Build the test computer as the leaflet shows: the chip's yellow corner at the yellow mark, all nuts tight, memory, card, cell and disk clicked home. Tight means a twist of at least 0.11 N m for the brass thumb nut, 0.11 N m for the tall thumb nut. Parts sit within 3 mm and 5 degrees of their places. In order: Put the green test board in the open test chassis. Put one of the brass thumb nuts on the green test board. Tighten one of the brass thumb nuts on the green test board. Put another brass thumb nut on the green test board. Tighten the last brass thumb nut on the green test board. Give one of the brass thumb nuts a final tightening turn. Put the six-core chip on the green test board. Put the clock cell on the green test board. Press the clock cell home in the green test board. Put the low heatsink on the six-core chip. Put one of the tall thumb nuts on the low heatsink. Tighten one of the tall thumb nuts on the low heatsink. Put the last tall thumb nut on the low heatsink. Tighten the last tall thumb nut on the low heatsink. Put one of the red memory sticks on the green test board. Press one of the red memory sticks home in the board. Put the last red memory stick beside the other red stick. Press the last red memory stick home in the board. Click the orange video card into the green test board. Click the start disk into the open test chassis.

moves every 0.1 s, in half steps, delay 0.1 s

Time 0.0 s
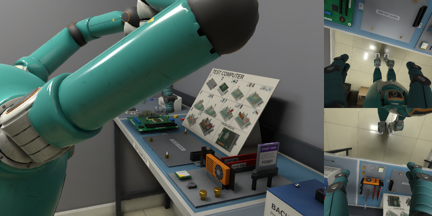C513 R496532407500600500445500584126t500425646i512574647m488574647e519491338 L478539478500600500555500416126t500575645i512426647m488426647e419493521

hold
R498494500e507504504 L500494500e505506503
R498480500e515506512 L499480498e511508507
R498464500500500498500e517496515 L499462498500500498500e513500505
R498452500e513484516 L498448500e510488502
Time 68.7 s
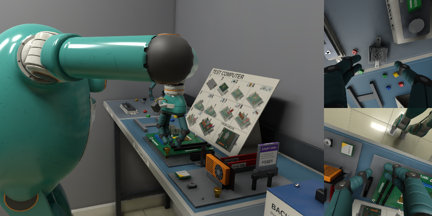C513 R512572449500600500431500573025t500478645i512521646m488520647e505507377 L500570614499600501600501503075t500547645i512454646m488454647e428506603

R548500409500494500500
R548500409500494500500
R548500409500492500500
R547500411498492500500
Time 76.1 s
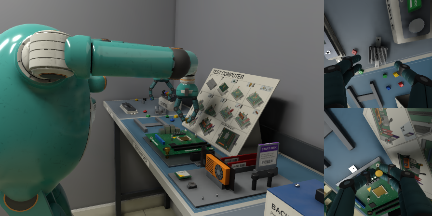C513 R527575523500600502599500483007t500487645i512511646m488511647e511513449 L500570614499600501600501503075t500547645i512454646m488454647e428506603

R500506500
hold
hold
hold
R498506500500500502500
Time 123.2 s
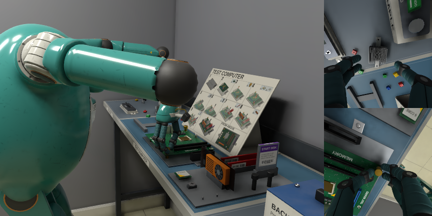C513 R507581460499600501433500425013t500484645i512513646m488515646e508518384 L500570614499600501600501503075t500547645i512454646m488454647e428506603

Ri500495500m500496500
Rt500499500i500500499m500496500
Rt500505498i500496498m500498499
Rt500514495i500490496m500492497
Rt500521490i500484493m500486493
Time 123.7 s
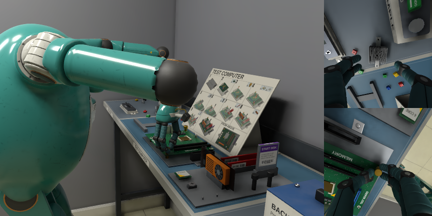C513 R507581460499600501433500425010t500484645i512511646m488512646e508518384 L500570614499600501600501503075t500547645i512454646m488454647e428506603

R500500500500504500500t500521489i500483492m500484492
R500500500500526500500t500520490
R500500498500552500500m500485493
R500498498500562500500i500484493
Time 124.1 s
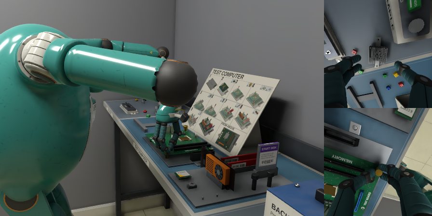C513 R507581460499600501424500435006t500487644i512509646m488511646e508519384 L500570614499600501600501503075t500547645i512454646m488454647e428506603

R500498498498562500500t500521490i500484493m500483493
R500500498498558500500t500524487i500482491m500481491
R500500498500552500500t500526486i500480490m500479490
R500498498500540500500t500527484i500479489m500477488
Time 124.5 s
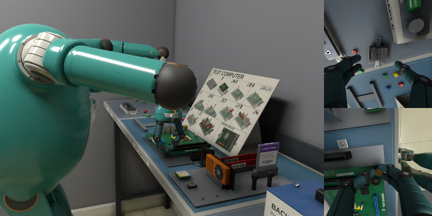C513 R507581459499600500403499475005t500487644i512508646m488511646e508520384 L500570614499600501600501503075t500547645i512454646m488454647e428506603

R500498498500528500500
R500500500500518500500
R500498500500512500500
hold
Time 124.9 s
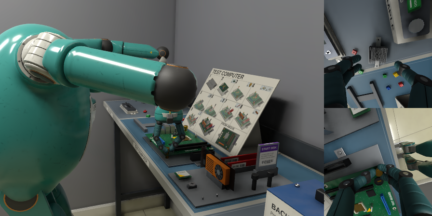C513 R507581459499600501400499494005t500487644i512507645m488511646e508521384 L500570614499600501600501503075t500547645i512454646m488454647e428506603

hold
hold
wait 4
R500498500500524500500t500530482i500478487m500474486
R500498498500548500500t500530481i500477487
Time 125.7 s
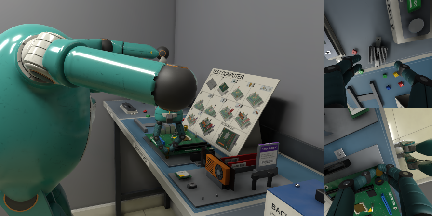C513 R507581459499600501400499503005t500488644i512507645m488511646e508521384 L500570614499600501600501503075t500547645i512454646m488454647e428506603

R500498498500554500500
R500498498500550500500t500530481m500473485
R500498500500540500500
R500498500500528500500
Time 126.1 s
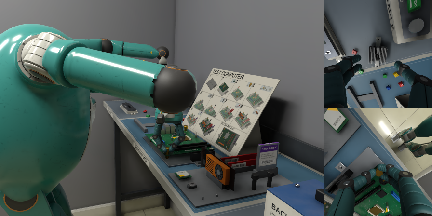C513 R507581459498600501406498535004t500488644i512507645m488511646e508522384 L500570614499600501600501503075t500547645i512454646m488454647e428506603

R500498500500518500500
R500498500500512498500
R502498500499508498500
Ri500480488m500471484
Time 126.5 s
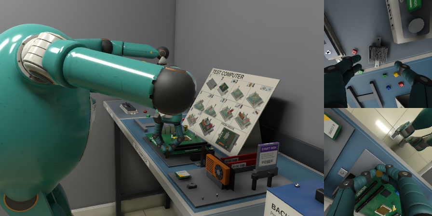C513 R507581459499600501411499546004t500488644i512505645m488512646e507522383 L500570614499600501600501503075t500547645i512454646m488454647e428506603

R502496500500500500500
hold
hold
R502498500500498500500t500523487i500485492m500477489
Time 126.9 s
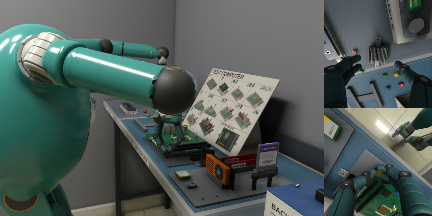C513 R507581459499600501411498546004t500488644i512505645m488512646e507522383 L500570614499600501600501503075t500547645i512454646m488454647e428506603

R501498502500490500500t500508497i500495498m500492497e503490503
R501498502500476500500t500499500i500501500m500501500
R501498502500458500500t500498500i500502500m500502500
R501498502500432500500t500497500i500502499m500503500
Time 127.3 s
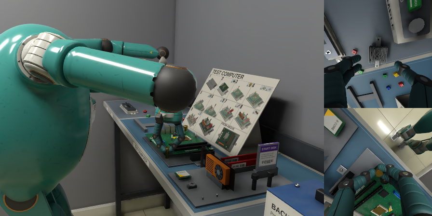C513 R507581459499600501406498534008t500486644i512508646m488514646e508521383 L500570614499600501600501503075t500547645i512454646m488454647e428506603

R501498502500412500500t500497500i500502499m500503500
R500500502500412500500m500503500
R500500502500424500500t500500499m500501500
R500500502500450500500i500499499
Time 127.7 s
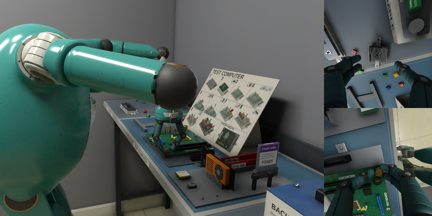C513 R507581459499600501404499473014t500483644i512511646m488517646e508520384 L500570614499600501600501503075t500547645i512454646m488454647e428506603

R500500502500474500500t500501500
R500500500500488500500
R500500500
Ri500498499
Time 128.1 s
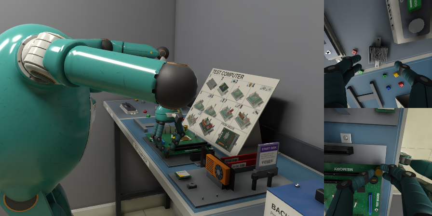C513 R507581459499600500410499456014t500484644i512512645m488517646e508520384 L500570614499600501600501503075t500547645i512454646m488454647e428506603

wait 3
Ri500498499
R500502500
hold
hold
Ri500498500
hold
R500500502t500502501i500504502m500496500
R499500504
